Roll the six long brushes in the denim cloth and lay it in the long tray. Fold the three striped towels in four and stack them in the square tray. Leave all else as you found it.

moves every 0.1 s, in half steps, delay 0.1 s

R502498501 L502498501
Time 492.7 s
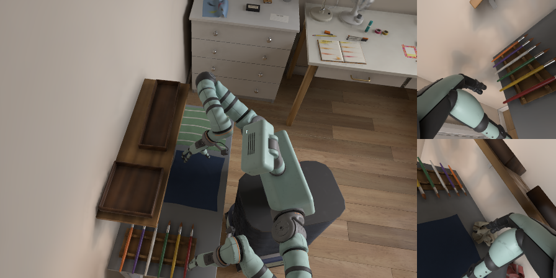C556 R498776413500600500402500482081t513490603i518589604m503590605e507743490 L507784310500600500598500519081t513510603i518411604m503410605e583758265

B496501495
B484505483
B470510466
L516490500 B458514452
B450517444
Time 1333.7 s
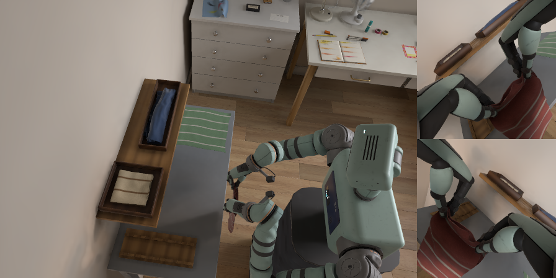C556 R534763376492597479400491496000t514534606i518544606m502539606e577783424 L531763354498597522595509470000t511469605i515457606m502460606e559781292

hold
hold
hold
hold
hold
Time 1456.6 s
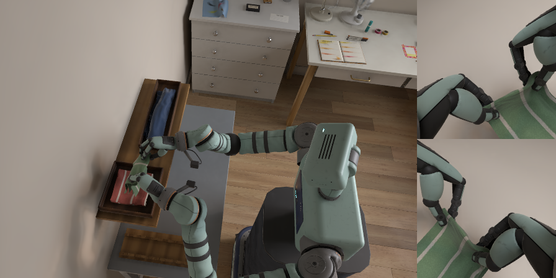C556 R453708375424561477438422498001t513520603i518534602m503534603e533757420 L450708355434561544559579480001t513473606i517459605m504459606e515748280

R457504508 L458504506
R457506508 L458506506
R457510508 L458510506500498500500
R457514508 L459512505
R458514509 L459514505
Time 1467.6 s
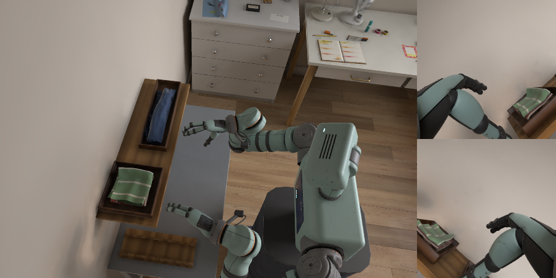C556 R497718399430570482429429500081t513489603i518589604m504590605e544773432 L488718331438570536568571481081t513510603i518412605m503411606e524760264

hold
hold
hold
hold
hold
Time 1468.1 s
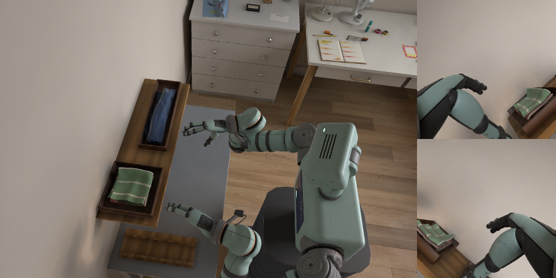C556 R497718399430570482429429500081t513489603i518589604m504590605e544773432 L488718331438570536568571481081t513510603i518412605m503411606e524760264

hold
hold
hold
hold
hold
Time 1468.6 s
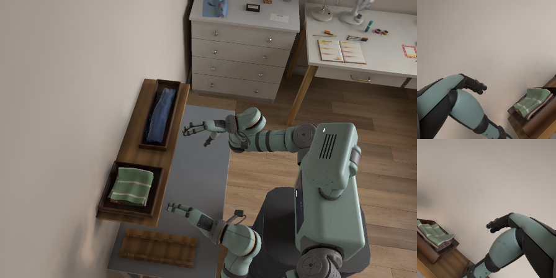C556 R497718399430570482429429500081t513489603i518589604m504590605e544773432 L488718331438570536568571481081t513510603i518412605m503411606e524760264

done
